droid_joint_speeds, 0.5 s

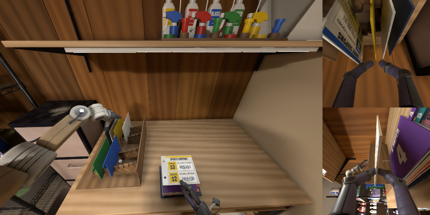R joints -21 22 -39 99 14 20 -171, 334 -107 937, 86 50 0, -1 3 -100, 0, tips 0 -7 145, 0 7 146. L joints 63 19 -38 48 -36 -45 -28, 703 290 1046, 72 1 -70, -1 100 0, 11, tips 0 14 146, 0 -14 147. Torso joints 611. Base. Head -2 32. Camera 105 -2 1503, 85 -3 -53, -3 -100 0

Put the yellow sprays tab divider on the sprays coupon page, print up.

[0.01, -0.05, -0.01, -0.11, 0.03, 0.08, -0.04, 1.00, 0.000, 0.000, 0.000, 0.000, 0.000, 0.000, 0.00, 0.00, 0.00, 0.00, 0.00, 0.00, 0.00, 0.91, 0.000, 0.000, 0.000, 0.000, 0.000, 0.000, 0.000, 0.000, 0.000, 0.000, 0.00, 0.00]
